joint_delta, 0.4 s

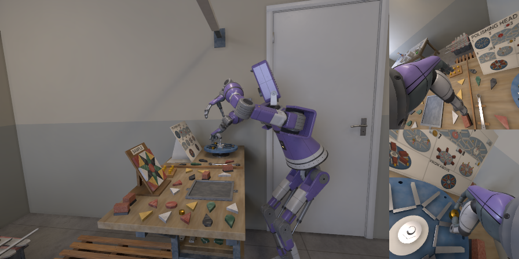R joints 93 102 -75 130 50 -67 80, 395 -443 74, 0 1 -100, 78 -63 0, 10, tips 12 30 106, 18 64 108, 7 45 63, -10 42 56. L joints 133 4 -62 92 66 -115 77, 478 -78 343, 0 0 -100, -100 0 0, 96, tips 15 12 123, 21 -106 124, 4 -106 125, -13 -107 122. Torso joints 395. Base. Camera 822 1398 480, -13 -98 -15, -99 14 -5

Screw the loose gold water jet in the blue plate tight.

R503499500497504505487490t506510495i502487494m500500500r500499500 L500501500497500502497500 B500500499
